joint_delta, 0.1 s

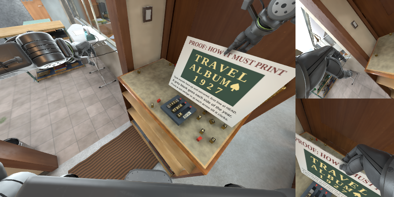R joints 137 57 -120 93 91 -75 85, 573 -318 344, 14 36 -92, 72 -68 -16, 0, tips 13 31 103, 18 40 105, 4 39 103, -11 39 102, -23 40 92. L joints 128 72 -113 127 49 -58 69, 542 267 315, 47 -1 -88, -88 0 -47, 20, tips 12 -17 105, 12 -61 106, 5 -37 62, -8 -34 55, -18 -33 50. Torso joints 732. Base. Camera 131 4 539, 64 3 -76, 5 -100 0

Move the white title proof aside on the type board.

R501501501500501498499500t504535478i497475483m500487491r501499500l500500500 L501501500501500499500499t500500500i500500500m500500500r500500499l500500500 B500500500
